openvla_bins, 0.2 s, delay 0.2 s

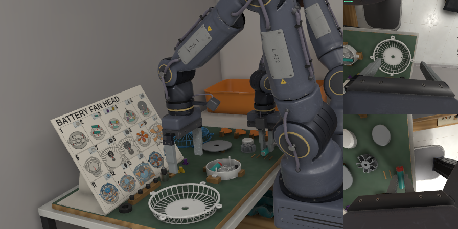R 316 108 1459, 11 96 27, 81 7 -59, 17. L 36 110 1091, 11 96 27, -54 28 -79, 110. Base. Camera 590, -11 -96 -27

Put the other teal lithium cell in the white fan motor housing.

114 129 118 134 205 149 34 128 128 128 128 128 128 255 128 128 128
